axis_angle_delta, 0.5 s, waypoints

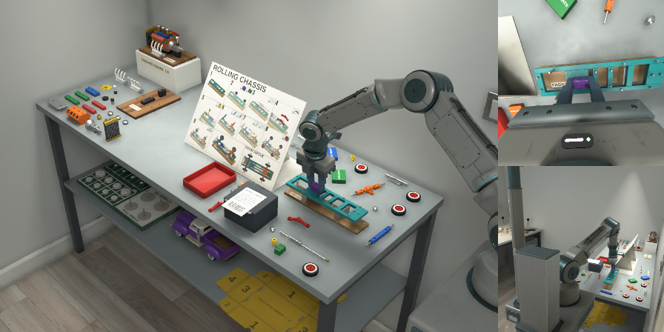R 678 -106 71, 0 -14 -99, -100 -1 0, 29. Base. Camera -196 1053 1134, 58 -58 -57, -71 -71 0

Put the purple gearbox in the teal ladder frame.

position: -0.1 0.1 -0.3; rotation: 0.66 0.75 0.00 0.5; gripper: 4.2
